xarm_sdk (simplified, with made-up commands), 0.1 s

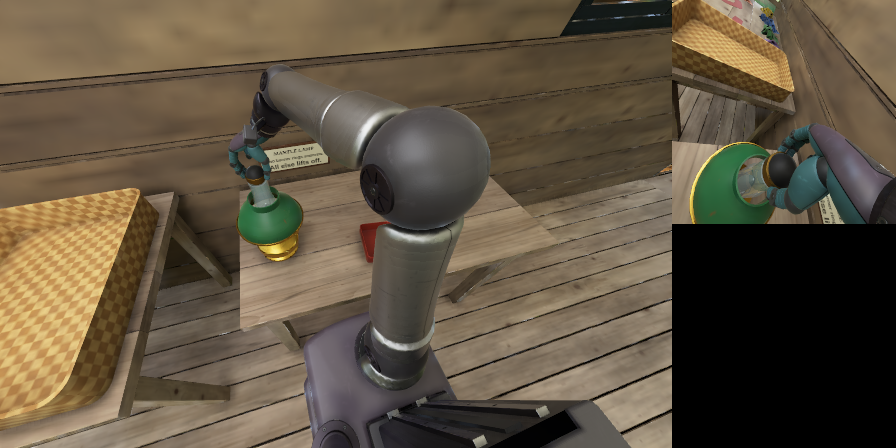R 521 200 348, 0 0 -100, 51 86 0, 47, tips 15 14 124, 24 76 125, 7 76 125, -10 43 56, -22 41 51. Base. Head -17 52. Camera 14 132 730, 59 -18 -79, -29 -96 0
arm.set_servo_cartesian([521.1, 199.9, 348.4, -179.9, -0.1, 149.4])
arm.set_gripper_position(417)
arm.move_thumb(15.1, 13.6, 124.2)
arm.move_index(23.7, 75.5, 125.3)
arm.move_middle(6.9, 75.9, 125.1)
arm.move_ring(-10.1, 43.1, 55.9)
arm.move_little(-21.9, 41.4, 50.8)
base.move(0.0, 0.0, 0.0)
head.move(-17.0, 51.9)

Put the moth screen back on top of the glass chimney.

arm.set_servo_cartesian([521.0, 200.4, 340.0, -179.9, -0.1, 149.4])
arm.set_gripper_position(288)
arm.move_thumb(16.1, 28.7, 122.1)
arm.move_index(22.8, 68.3, 124.2)
arm.move_middle(6.9, 67.9, 123.1)
arm.move_ring(-10.2, 43.4, 55.7)
arm.move_little(-21.5, 41.5, 50.8)
head.move(-16.9, 51.8)
